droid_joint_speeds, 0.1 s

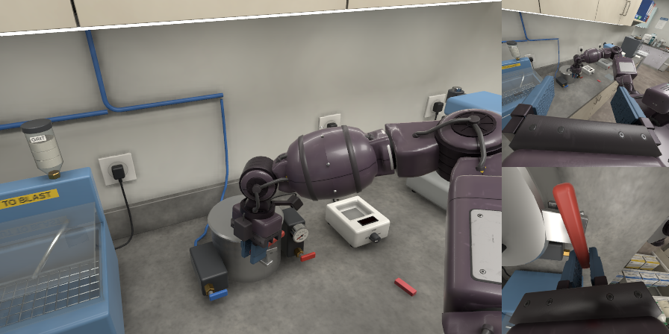R joints 56 113 -57 110 -68 69 127, 482 -519 158, 6 11 -99, -92 40 -1, 16. L joints 81 44 -2 115 -67 65 2, 460 75 565, -4 -100 -7, -100 4 -1, 94. Torso joints 218. Camera 272 -30 654, 35 -81 -48, -92 -38 -3

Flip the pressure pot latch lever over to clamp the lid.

[-0.05, 0.04, -0.03, -0.07, 0.20, -0.27, 0.40, 0.88, 0.00, 0.00, 0.00, 0.00, 0.00, 0.00, 0.00, 0.00, 0.000]
